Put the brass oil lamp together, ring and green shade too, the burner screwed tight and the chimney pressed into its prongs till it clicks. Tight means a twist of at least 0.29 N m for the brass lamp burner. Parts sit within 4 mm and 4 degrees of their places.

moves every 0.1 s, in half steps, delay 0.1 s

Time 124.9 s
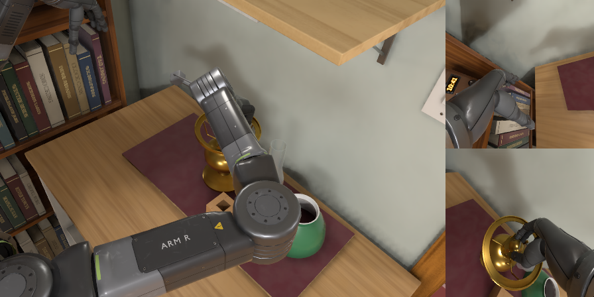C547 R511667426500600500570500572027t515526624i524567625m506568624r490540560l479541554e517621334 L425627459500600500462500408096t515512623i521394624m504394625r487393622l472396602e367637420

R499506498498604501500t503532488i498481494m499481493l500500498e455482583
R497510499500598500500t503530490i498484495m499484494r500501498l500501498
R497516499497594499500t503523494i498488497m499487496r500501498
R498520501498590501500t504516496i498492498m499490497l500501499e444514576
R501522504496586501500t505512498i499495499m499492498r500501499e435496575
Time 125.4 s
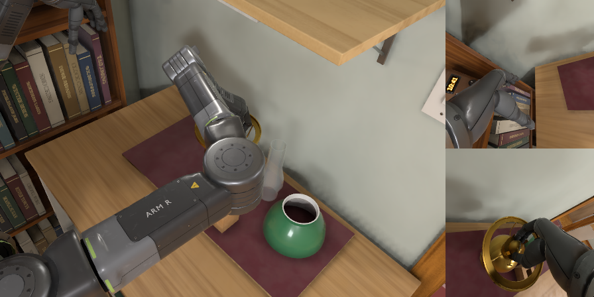C547 R511667427501600501599499490027t511524624i524565625m507568625r490542557l478542551e504619354 L425627459500600500462500408096t515512623i521394624m504394625r487393622l472396602e367637420

R501522504496582501500t506509499i499496499m499494499r500501499e429482568
R503520503499582503500t508511499m499493499e425488567
R504518501501578502500t509517497i499495499m498490498e427512561
R502516499501550502500t513520496i499494498m498488496
R497516499501522502500t515519497
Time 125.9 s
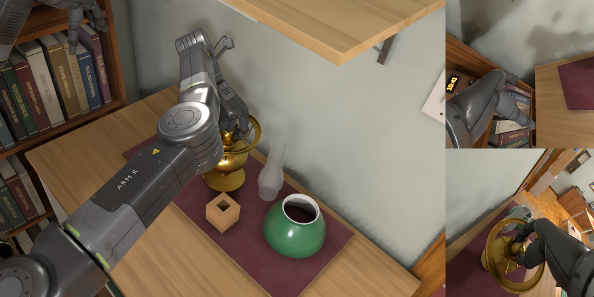C547 R513668428501600500569499428027t501523622i523561624m508569626r490543556l478542551e488617369 L425627459500600500462500408096t515512623i521394624m504394625r487393622l472396602e367637420

Rt517517498i499497499m497489497
Rt517516498
Rt518516498
R498516501499516503500
R500516500499528503500
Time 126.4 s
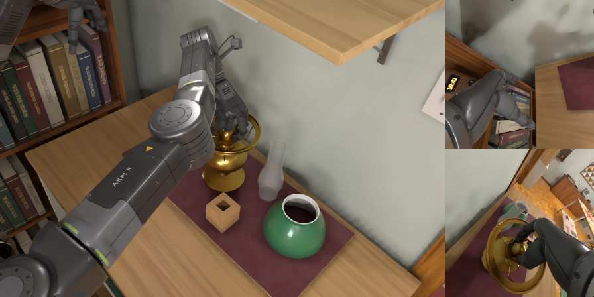C547 R513668428501600500567500425027t500523622i523561624m508569625r490543556l478542551e486618370 L425627459500600500462500408096t515512623i521394624m504394625r487393622l472396602e367637420

R497514499501524502500
R497514497500512500500
Rt519517498
hold
R499514496499500503500t515513499i500498499m498492498
